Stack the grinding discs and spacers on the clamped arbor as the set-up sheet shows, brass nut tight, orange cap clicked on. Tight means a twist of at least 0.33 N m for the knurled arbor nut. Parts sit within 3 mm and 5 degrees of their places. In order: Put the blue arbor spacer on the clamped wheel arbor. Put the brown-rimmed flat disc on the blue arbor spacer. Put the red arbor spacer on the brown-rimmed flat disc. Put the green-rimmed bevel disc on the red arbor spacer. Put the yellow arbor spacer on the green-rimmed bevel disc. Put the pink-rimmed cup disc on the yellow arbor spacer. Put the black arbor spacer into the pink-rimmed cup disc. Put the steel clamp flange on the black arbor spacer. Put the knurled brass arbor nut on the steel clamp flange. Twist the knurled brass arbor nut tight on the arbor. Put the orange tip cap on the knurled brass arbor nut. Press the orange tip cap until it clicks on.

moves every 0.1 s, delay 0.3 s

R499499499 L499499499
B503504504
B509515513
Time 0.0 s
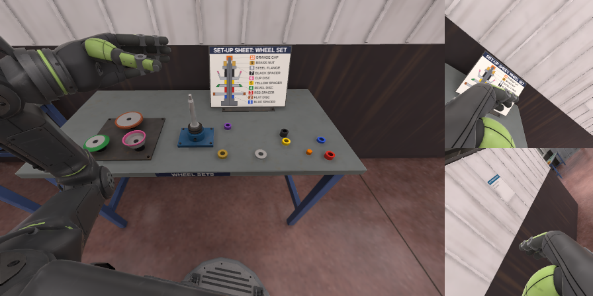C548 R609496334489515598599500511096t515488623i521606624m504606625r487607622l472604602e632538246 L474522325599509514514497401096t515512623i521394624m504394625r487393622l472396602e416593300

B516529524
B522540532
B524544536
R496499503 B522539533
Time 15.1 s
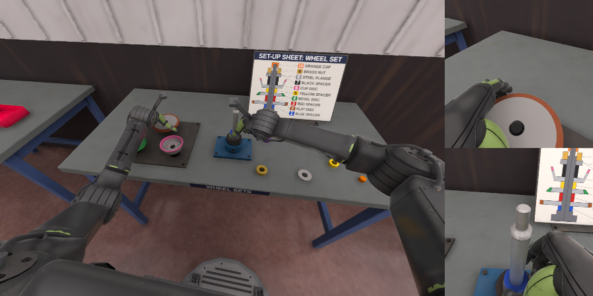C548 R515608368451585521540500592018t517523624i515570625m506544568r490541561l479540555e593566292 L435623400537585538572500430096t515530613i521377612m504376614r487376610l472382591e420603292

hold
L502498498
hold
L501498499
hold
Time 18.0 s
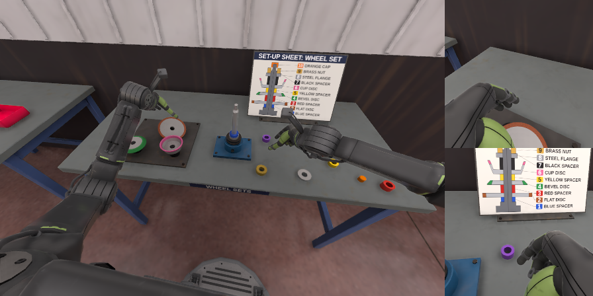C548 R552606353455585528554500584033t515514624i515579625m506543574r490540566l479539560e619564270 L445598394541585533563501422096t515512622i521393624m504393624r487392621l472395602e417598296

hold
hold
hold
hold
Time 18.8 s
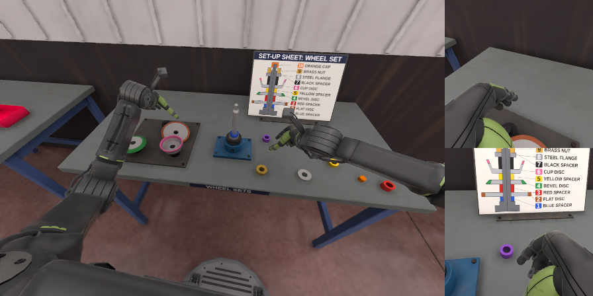C548 R552606353455585528554500584033t515514624i515579625m506543574r490540566l479539560e620564270 L445598394541585533563500422096t515514622i521392623m504392624r487391620l472395602e418598296

R540502483500506500500 L501503495501513504500t500510493i500491494m500492494r500492494
R546502480500508500500 L501504495500516504500
R548502480500509500500 L501505495500517504500i500499499l499496497
R549502480500510500500 L500505496501517504500
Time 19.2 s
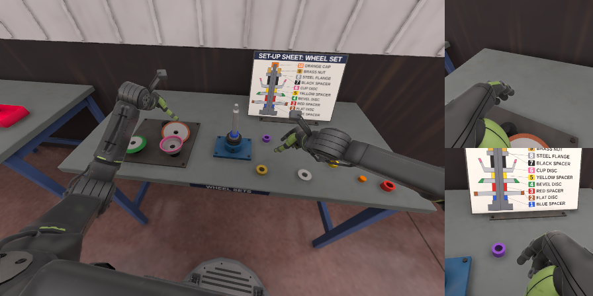C548 R561607349457585530558500582033t515514624i515579625m506543574r490540566l479539560e626563261 L445600392542586529554503416096t517528614i521378614m504378615r487378612l473386595e415598294

R549503479499510499500 L501504497501517504500l499496496
R549504479499511499500 L501504497500517505500l499497497
R548503479500511500500 L501504497500517505500
R549503479500512500500 L500504497501518504500
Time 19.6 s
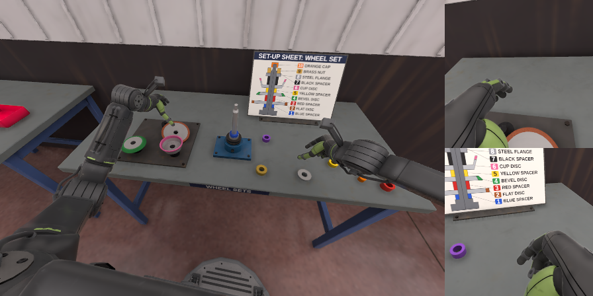C548 R580608342461585535567500574033t515514624i515579625m506543574r490540566l479539560e631561249 L446602391543588520534505406096t515530612i521377613m504377614r487376610l472383592e412597293

R549503479499512499500 L500503497501517504500
R549504479499512499500 L501504497501517505500
R548504480500511500500 L501504498500517505500
R549505480500511500500 L501504498500517504500
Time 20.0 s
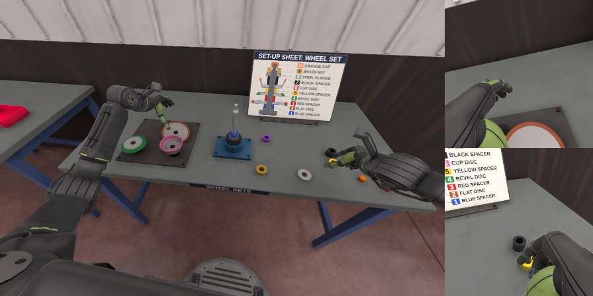C548 R601610334468585541579500562033t515514624i515579625m506543574r490540566l479539560e635558233 L446604390540591510507507401096t515530612i521377613m504377614r487376610l471380589e409594294

R549505480500511499500 L501505498501517504500
R548505479499510499500 L501505498501518504500
R546506480499509500500 L500505498500518505500
R541507482500507500500 L500506499500517505500
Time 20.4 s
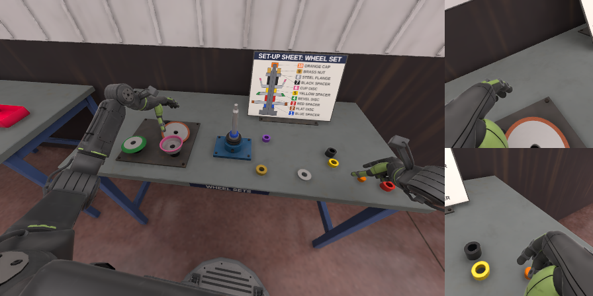C548 R626613324477586546589500545033t515514624i515579625m506543574r490540566l479539560e636553218 L447607388534594499478507403096t515530612i521377613m504376614r487376610l471380589e409590297

R535507485500505499500 L501506499501516504500
R524506489500504499500 L501506499501515504500
R513505493 L500506499501512503500
R505502497500501500500 L499506499500508502500
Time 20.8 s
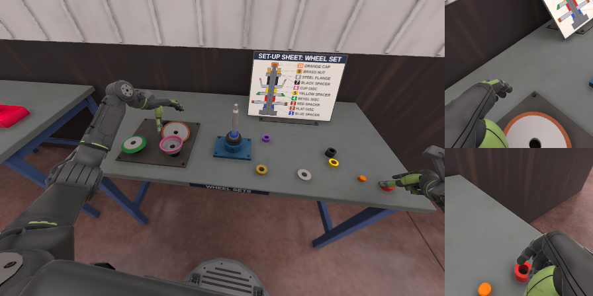C548 R644616317482586547594500535033t515514624i515579625m506543574r490540566l479539560e636551213 L447609388527596492455506411096t515530612i521377613m504376614r487376610l471380589e411587300

L499507499
hold
hold
hold
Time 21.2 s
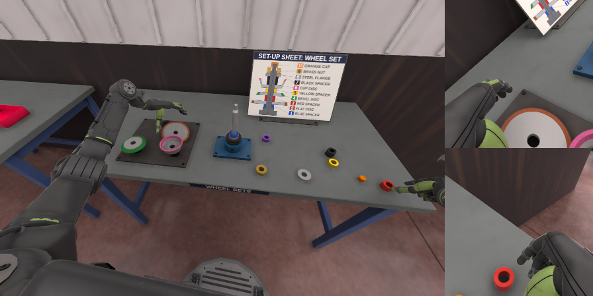C548 R651618314484586548595500532033t515514624i515579625m506543574r490540566l479539560e635550211 L447613388521597488440504420096t515530612i521377613m504376614r487376610l471380589e414585303

hold
hold
R498498500 L497500499
hold
hold
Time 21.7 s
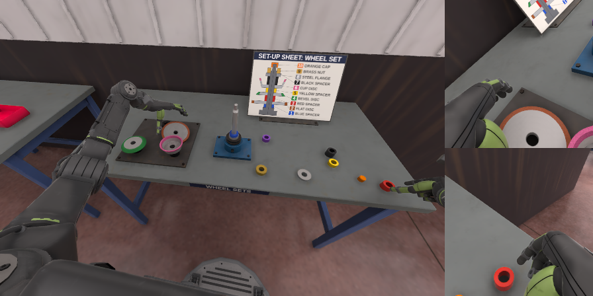C548 R651618314484586548595500532033t515514624i515579625m506543574r490540566l479539560e635550212 L447614388521597488439504421096t515530612i521377613m504376614r487376610l471380589e414585303

hold
L500503499
L502508498501501500500
L503516496
L503520495
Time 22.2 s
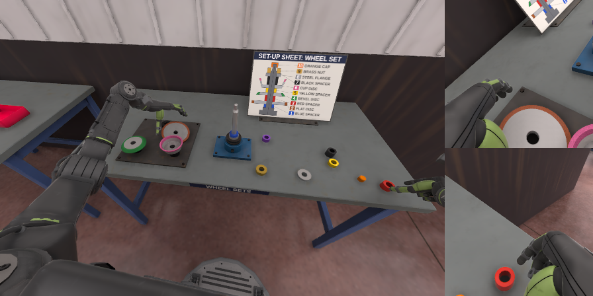C548 R651618314484586548595500532033t515514624i515579625m506543574r490540566l479539560e635550212 L446614388521597488439504421096t515530612i521377613m504376614r487376610l471380589e414585303

L502520496501500499500
L501517498
L500512499
L499507500
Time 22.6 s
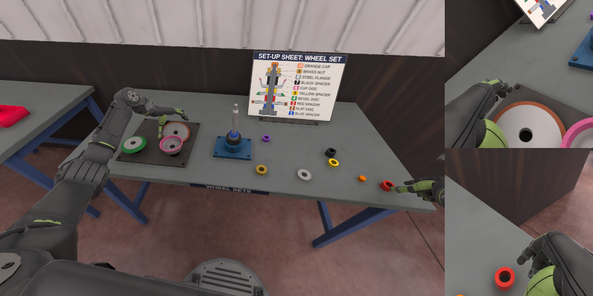C548 R651618314484586548595500532033t515514624i515579625m506543574r490540566l479539560e635550212 L448622386521597489439504421096t515530612i521377613m504376614r487376610l471380589e414590301

L499503499
hold
hold
hold
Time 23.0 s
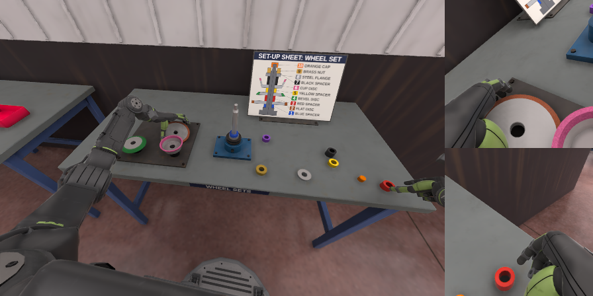C548 R651618314484586548595500532033t515514624i515579625m506543574r490540566l479539560e635550212 L448627386522597490439505421096t515530612i521377613m504376614r487376610l471380589e415591300

Lt500496503i500506505m500505505r500505504l501505505
Lt500489507i500512509m500511509r500511508l501511509
Lt500489507i500513509m500512508r500511508l501511509
Lt500497503i500503501m500500499r500506504l500504503
Lt500499500i499503500m500497496
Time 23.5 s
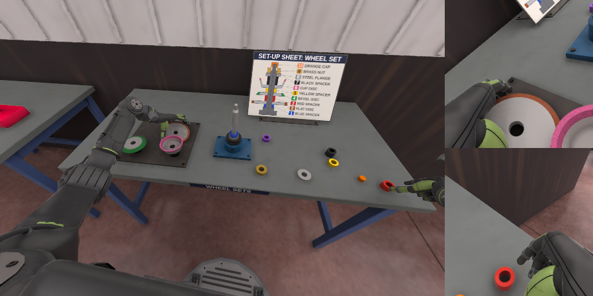C548 R651618314484586548595500532033t515514624i515579625m506543574r490540566l479539560e635550212 L448627386521597490439505421096t515529613i521379615m504379617r487379612l471383592e415591300

Lt500498500
Lt500492502i499507503m500504502r500504502l500503503
Lt500492503i500507504
L499498500t500493503i500508504r500503502
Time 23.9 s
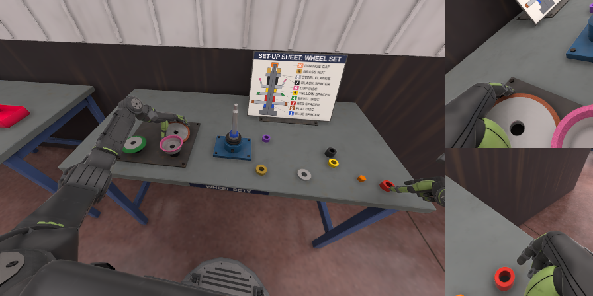C548 R651618314484586548595500532033t515514624i515579625m506543574r490540566l479539560e635550212 L448627386521597490439505421096t515526616i521383618m504383619r487387618l472390598e415591300

L499495501t499492503i500511504m500504502l500503502
L500491502t499490504i499512505m500504502r500502501l500503502
L501485505t499489504i499512505m500504502r500503501
L502479508m501505501
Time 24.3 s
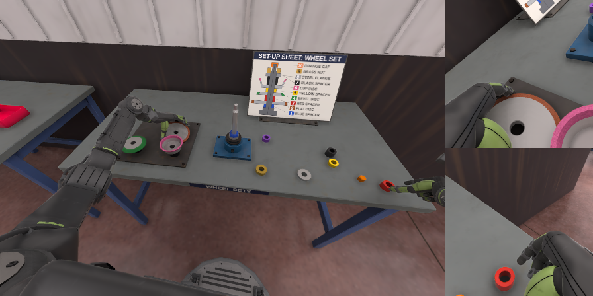C548 R651618314484586548595500532033t515514624i515579625m506543574r490540566l479539560e635550212 L448627386521597490439505421096t516522618i522385619m504387621r487390620l472393600e415591300

L503473510500498499500t499488503i499513504m501506501r501503501
L506468509500496498500
L512463501499491497500t498487503i498514504m502507501r501504501
L518459492499487496500t498487503i498516505m502508501
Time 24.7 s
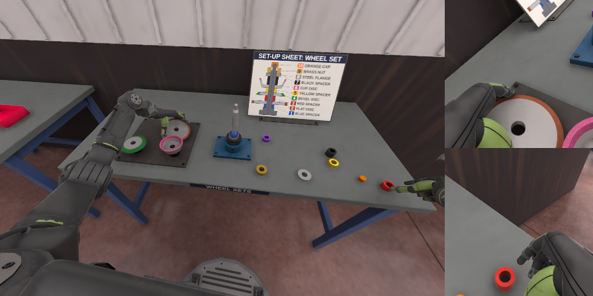C548 R651618314484586548595500532033t515514624i515579625m506543574r490540566l479539560e636550211 L449622388521597489439505421096t515520619i522385620m503387622r487391620l472395602e416588302

L521460485498484495500t498486504
L521463482498483495500
L521467481498483495500
L521469481498483494500
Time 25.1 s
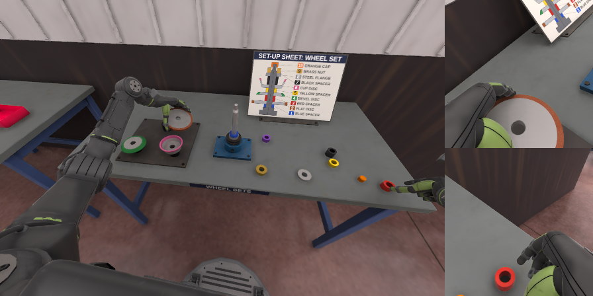C548 R651618314484586548595500532033t515514624i515579625m506543574r490540566l479539560e635550211 L454607389527596491449506414096t516519619i522385619m503386621r487391620l472395602e416586304

L520471480497483494500
L520471480497483494500
L521471480498483494500t498486503i497516505m503508502e504499503
L522471479498484494500
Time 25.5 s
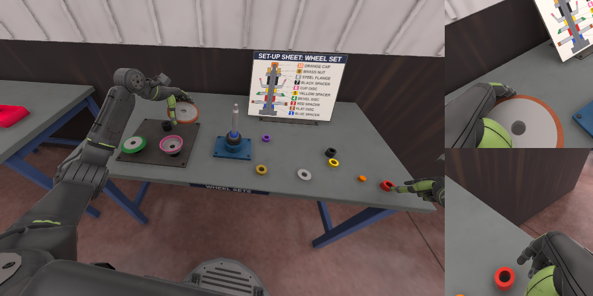C548 R651618314484586548595500532033t515514624i515579625m506543574r490540566l479539560e635550212 L464593382535594497473507404096t515520619i522386620m503387621r488391620l472396602e414589301

L524470477498484494500
L526470477497484495500
L526474479498486495500t497488503m503509502r500504502
L524479481498489496500
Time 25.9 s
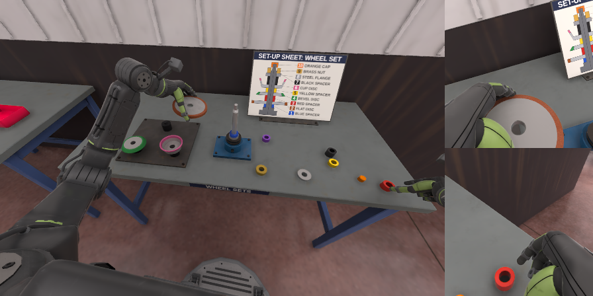C548 R651618314484586548595500532033t515514624i515579625m506543574r490540566l479539560e635550212 L474581374543590504499505400096t515519619i522385619m503386622r487391620l472396602e416589302

L517486486499493498500r501505502
L510491491499497499500t498488503r501507502
L503496496499499499500
hold
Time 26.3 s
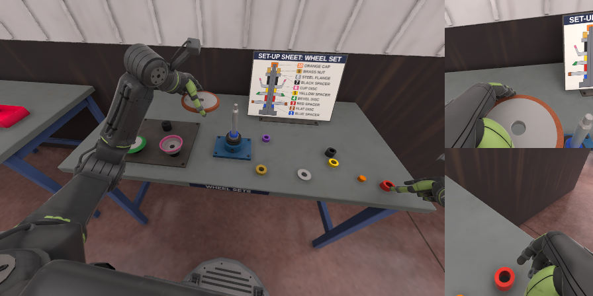C548 R651618314484586548595500532033t515514624i515579625m506543574r490540566l479539560e635550212 L487570365548587511522501402096t514519619i522386619m504386622r487390621l472396602e426586308

hold
R501503504 L505497500
R503509510 L513497502t498489503i496517506
R504516513 L523497505501500500500
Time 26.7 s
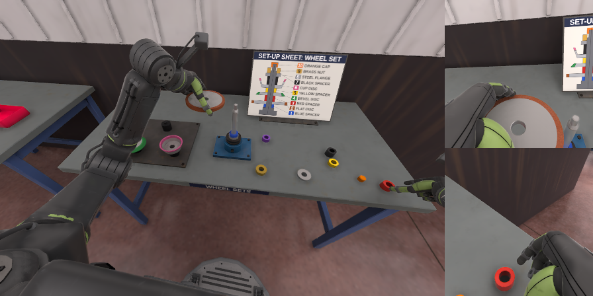C548 R651618314484586548595500532033t515514624i515579625m506543574r490540566l479539560e635550212 L488569363548587512524500403096t515519619i522386620m504386622r487391621l472396602e427586309

R503519512 L530497506501500499500
R500516508 L533498506501500499500
R499511503 L532500506501500499500
R498505500 L529503505
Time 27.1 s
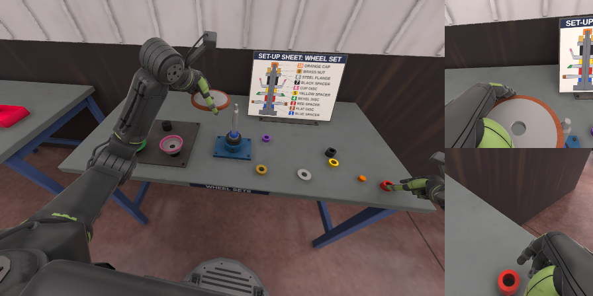C548 R652623319484586548595500532033t515514624i515579625m506543574r490540566l479539560e636554218 L496569365549587512524500403096t514520619i521386620m503387622r487391621l472396602e435584311

L525506504501500499500
L515511502
L504515500
L499515499
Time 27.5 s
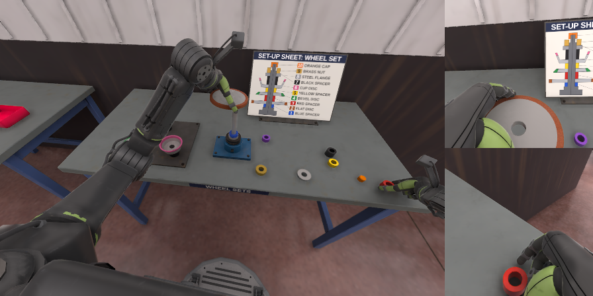C548 R652628320484586548595500532033t515514624i515579625m506543574r490540566l479539560e636555220 L509570368550586512523500403096t514520619i521386620m503387622r487392621l472396602e442583313

L498514499t499488503i496516505m504509502
L498514499
L498518499
L499524499e492513492
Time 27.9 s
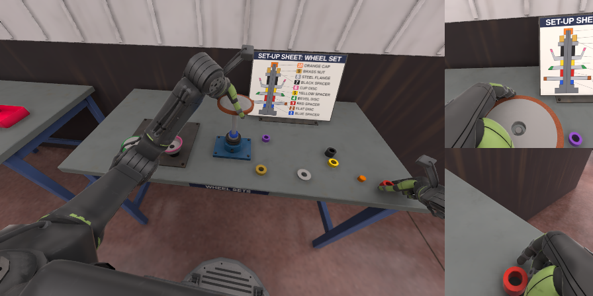C548 R652628320484586548595500532033t515514624i515579625m506543574r490540566l479539560e636555220 L513577369550586513524501403096t514520619i521386620m503387622r487392621l472396602e444587311

L499531498e491515489
L498533498e493517487
L499533498e494517487
L499532498e495515488
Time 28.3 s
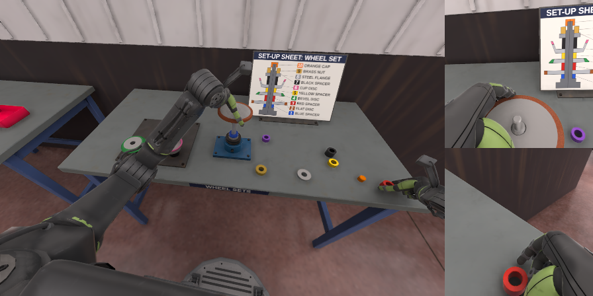C548 R652628320484586548595500532033t515514624i515579625m506543574r490540566l479539560e636555220 L513587369550586513524501403096t516520619i521386620m504387622r487392621l472396602e441594307

L499527498e496513489
L499519498t496488503i496517505m505509501r501507502e497509492
L499511499
L499504499
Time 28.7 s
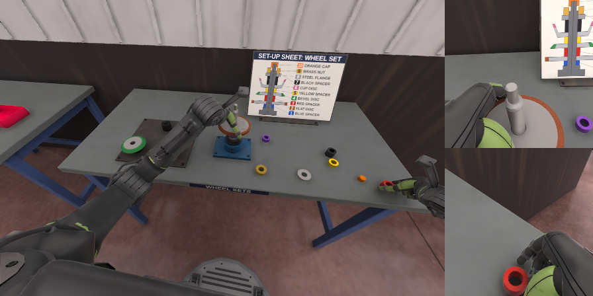C548 R652628320484586548595500532033t515514624i515579625m506543574r490540566l479539560e636555220 L513601369550586513524501403096t516520619i521385620m504387622r487392621l472396602e439599302

hold
hold
Rt500506500i500494500 L499498498t498491502i497513504m502507501r501505502
Rt500512500i500488500 Lt499497501i499504502m501502501r500502501
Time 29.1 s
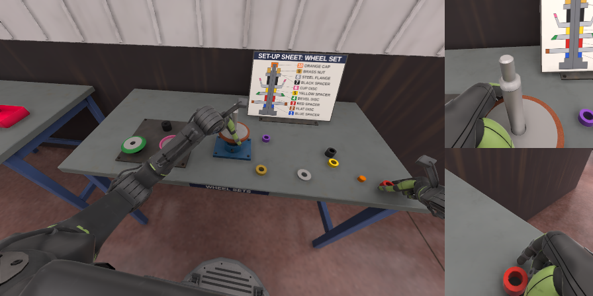C548 R652628320484586548595500532033t515514624i515579625m506543574r490540566l479539560e636555220 L513608369550586513524501403096t515520619i521386620m504386622r487392621l472396602e438602300

Rt500502500i500498500 Lt500501499i500499499m500499499r500499499l500499499
R499498499t501506499i501494499m500500499r500500498l500500498 Lt500504498i500497498m501497498r500498498l500497498
Rt500504500i500496500m500500501r499500500l500500499 Lt504506497i500496497m501495496r500496497l500494496
Rt500504500r500500501l500500501 Lt500504497
Rt500499500i499500500m500500501r500500501l500500501 Lt499502498
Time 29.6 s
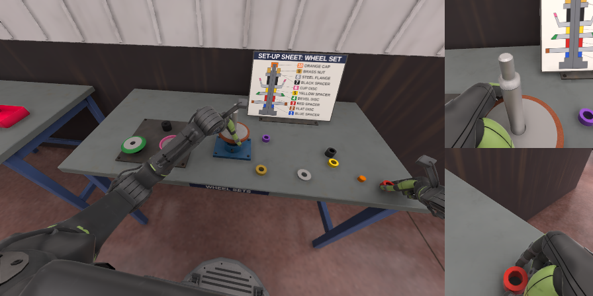C548 R652628320484586548595500532021t515522625i515572626m506543574r490540566l479539560e636555220 L513608369550586513524501403096t515520619i522384619m503385622r487390620l472396602e438602300

Rt500504499i500496499m500500499r500500499l500500499 Lm500500499r501495497l500495496
R499498500i501496499m500500497r500500497l500500497 L497499500t499503498i499495495m500495495r501491494l499490491
R498493500t500506499i501494499 L492498498t500506496r501491494
R497487500t500506499m500500497r500500497l501500497 L484497496t500505497i500497497r500493495
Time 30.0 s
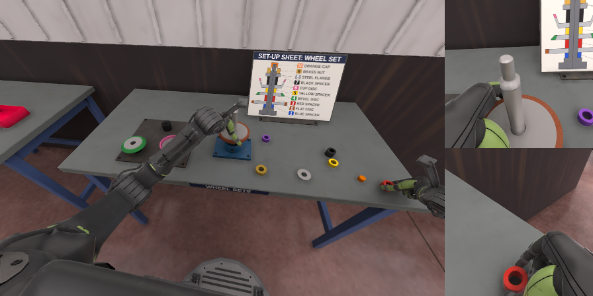C548 R652628321484586548595500532019t515522625i515570626m506543574r490540566l479539560e636555220 L513607369550586513524501403096t516525616i522380616m504380618r487386617l472390598e438602300

R490479502500499500500m500500497r500500497 L475496494l500498498
R481473505500497500500m500500497l501501498 L469495493t500496503i500506505m500506505r500507505l501506506
R471469509500495500500m500500497r500501498 L463495494500498500500t500488507i500512509m500512509r500513509l501511510
R462468512500493500500 L459497493500496500500t500488507i500513509m500512509r500513508l501512509
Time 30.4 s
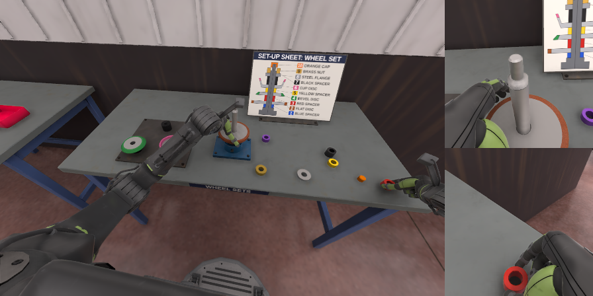C548 R652626321484586548595500531018t515523624i515569625m506543571r490540563l479539557e635555219 L510607368550586513524501403096t515531612i521376612m504376613r488377611l471380590e435602299

R457469515500492500500m500501498l500501499 L454498493500493500500i500513508m500513508r500511506l501510507e467499486
R455472515500492500500r499501499e501500513 L449498493499490500500t500496502m500506503r500505503l500504503
R455474515500491500500e501500517 L447498493499489500500t500497501m500505502r500503502l500502502
R454475515500491500500e500500520 L447499493500488500500t500495503
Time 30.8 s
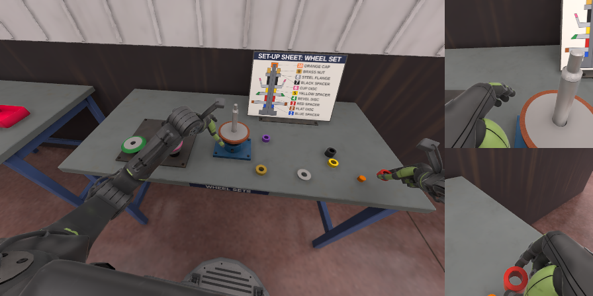C548 R638612326480586546592500539018t515523624i515569625m506543567r490541560l479540554e636554220 L493605365549586515528501404096t515520619i521388621m504387622r488388619l472392600e420603293

R454477515500490500500 L447501493499487500500t501500500i500502501m500503501
R453477516500490500500 L446500494499486500500t500498499i500503501r500501500
R453477516500490500500 L446501494500486500500t500497501i500499500m499500500
R453478516500489500500 L446501494500486501500t500495502i500499500m499500500
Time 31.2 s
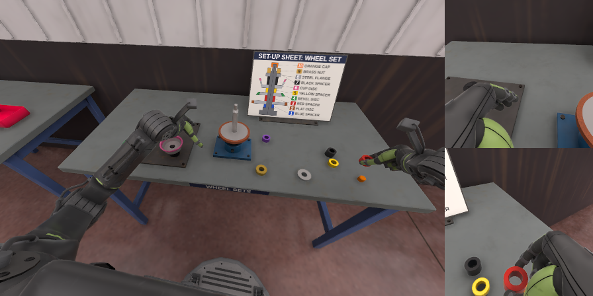C548 R621602331475587543587500549019t515523624i515569625m506544566r490541560l479541554e636554226 L473605363546586522542501409096t515516621i521394624m504393625r488392621l472395602e409602286

R453479516501489500500 L447501494499486501500t500494503i500501500m500501500
R453479516501489500500 L448502495499486500500t500499501i500499500m500499500
R452479516500490500500 L447503495500486500500t500502500i500498500e478488477
R453479516500490500500e487494537 L447504494500486501500e479487477
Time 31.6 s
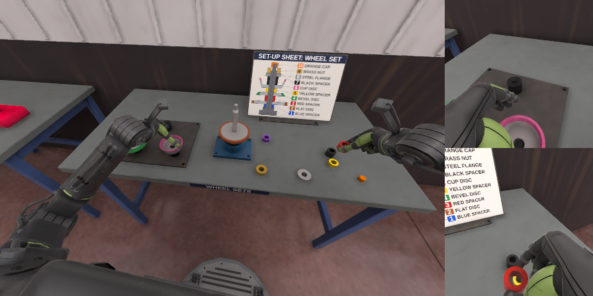C548 R598592340468587538577500564019t515523624i515569625m506544566r490541560l479541554e634555241 L446605360539586532562501422096t515512623i521394624m504394625r488393621l472395602e395598273

R453479516500490500500e485491537 L447505494499487501500
R453479516500490500500 L449506495499489500500i500499500
R453481516500490500500 L455507495500491500500i500501501
R453480516501490501500 L463508496500493501500i500500501
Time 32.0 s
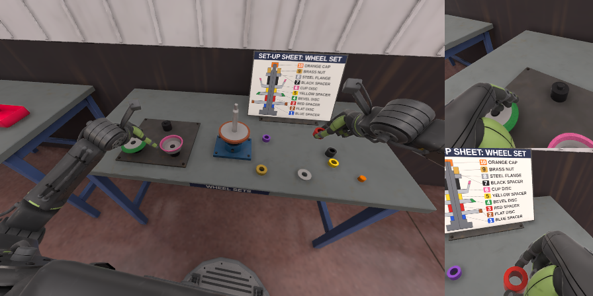C548 R577583347462587533566500575019t515523624i515569625m506544566r490541560l479541554e629552257 L423607359532586539577500436096t515513623i521395624m504394625r488393621l472395602e386593263

R453481516501491501500 L475508497500495501500
R453481516500491500500 L486506497500497500500
R453481515500492500500 L494503498
R454482515501493500500
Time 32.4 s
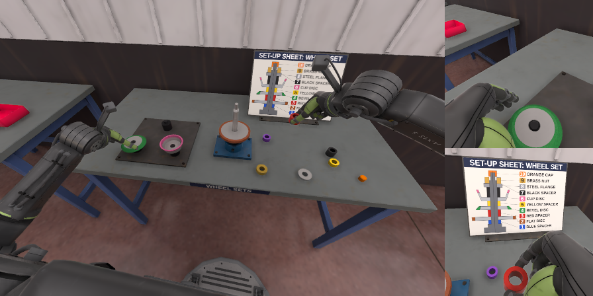C548 R559575353458586528555500583019t515523624i515569625m506544566r490541560l479541554e622550269 L406609357527587542584500445096t515512623i521395624m504394625r488393621l472395602e383591257

R459485514501494500500
R465489511500495500500
R476492507500497501500
R486496504501498501500
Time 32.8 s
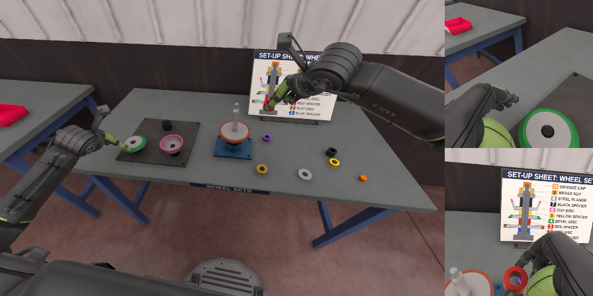C548 R538568360455587522545500590019t515523624i515569625m506544566r490541560l479541554e609545284 L402612357526587542585500448096t515512623i521395625m504394625r488393621l472395602e383592254

R495498501
hold
hold
R501499499
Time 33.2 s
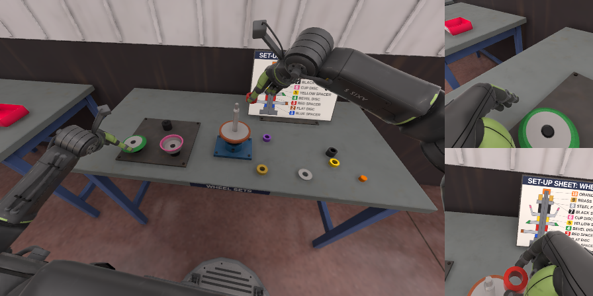C548 R526565364454586520539500592019t515523624i515569625m506544566r490541560l479541554e600543290 L402612357526587542585500448096t515512623i521395625m504394625r488393621l472395602e384592254

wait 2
R502499498 L502498499
R503499498 L503498498
hold
L501499499
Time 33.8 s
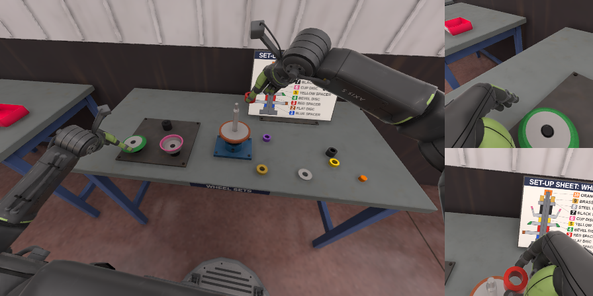C548 R525565364453586520539500592019t515523624i515569625m506544566r490541560l479541554e600543290 L402611357526587542585500448096t515512623i521395625m504394625r488393621l472395602e383592254

hold
Rt501506499r500501499
Lm500501500
Li498499499m500517499r500508501l500502501
Li496499499m501544487r500533497l501520507
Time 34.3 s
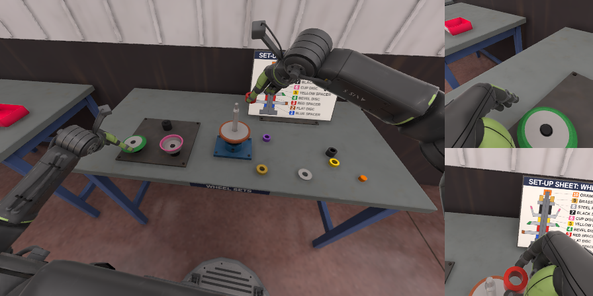C548 R526565364453586520539500592018t515523624i515569625m506544566r490541559l479541554e600543290 L403611357526587542585500448096t515512623i521395625m504394625r488393621l472395602e384592255

Li495498499m502557463r501560474l505552499
Lm502540455r502555449l507562472
Lm502518468r501530454l505541454
Lr501506472l502513461
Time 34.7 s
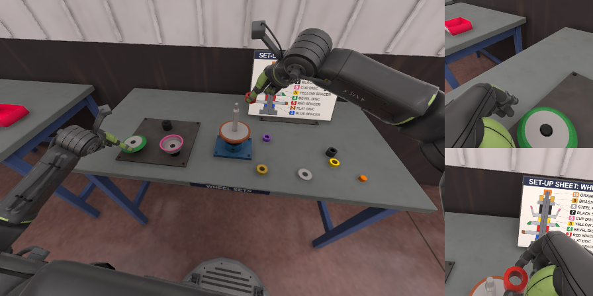C548 R526565364453586520539500592018t515523624i515569625m506544566r490542559l479541554e600543290 L403611357526587542585500448085t515512623i518398625m504427619r488417621l473408607e383592255

Lm500502493r501500494l500499481
Lr500500498
R498499500 L501501500r500500498
R492499502 L502505501m500500499e502499501
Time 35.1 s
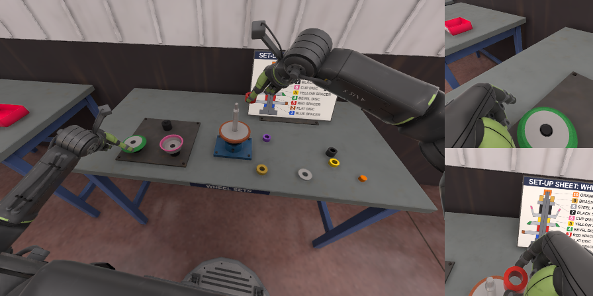C548 R526565364453586520539500592018t515523624i515569625m506544566r490542559l479541554e600543290 L403611357526587542585500448072t515513623i516394624m506456579r490460569l479461563e383592255

R484500506 L504511504r500500498
R476502509 L507517508r500500498
R478508508 L509518512
R487512504 L510512514
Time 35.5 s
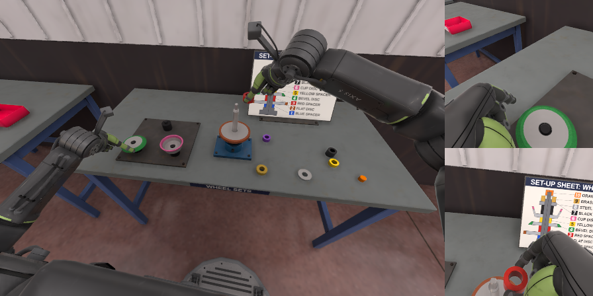C548 R523565365453586520539500592018t515523624i515569625m506544566r490542559l479541554e599544291 L403614358526587542585500448072t515513623i516394624m506457574r490460567l478461560e384593255

R496515501 L509506511
R500515499 L508501508
R501514498 L505499504
R501515498
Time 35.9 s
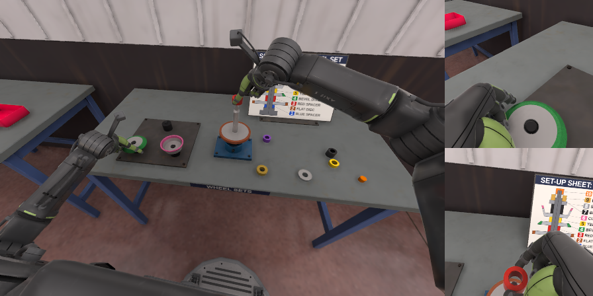C548 R515570368454586520539500592018t515523624i515569625m506544566r490542559l479541554e592545295 L407621363527587542585499448072t515513623i516394624m506457574r490460566l478461560e388597258

R501518499 L500499499
R501525499
R501531499
R501533498
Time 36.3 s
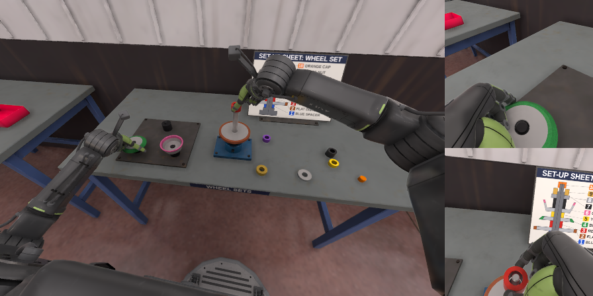C548 R515577369454586520539500592018t515523624i515569625m506544566r490542559l479541554e592548295 L408622365526587542585500448072t515513623i516394624m506457574r490460566l478461560e390598261

R501532498
R501530499
R501524499
R500515498
